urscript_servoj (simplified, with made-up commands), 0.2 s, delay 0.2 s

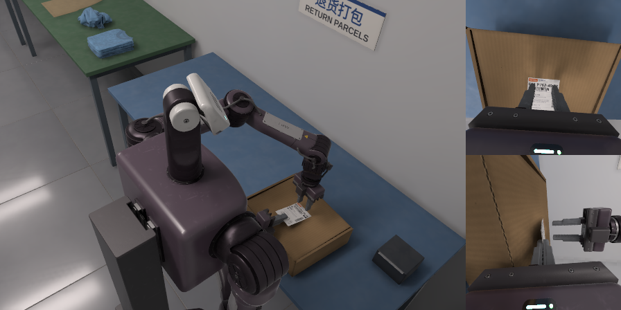R joints -4 -2 -63 79 68 -4 -81, 456 23 913, 97 -10 -21, 21 -2 98, 0. L joints 87 2 -113 60 -68 9 145, 548 14 934, 0 0 -100, -9 -100 0, 33. Torso joints 841. Base. Camera -237 -498 2042, 46 55 -70, 78 -62 4
right: servoj([-0.0748, -0.0298, -1.1016, 1.3842, 1.1914, -0.0611, -1.4172])
right: rq_move(254)
left: servoj([1.5239, 0.0376, -1.9792, 1.0407, -1.1876, 0.1629, 2.5227])
left: rq_move(177)
set_torso([0.841])
set_base([0.000, 0.000, 0.0000])

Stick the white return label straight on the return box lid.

right: rq_move(247)
left: servoj([1.4849, 0.0183, -1.9923, 1.0005, -1.1635, 0.1523, 2.5090])
set_base([0.000, 0.000, 0.0001])
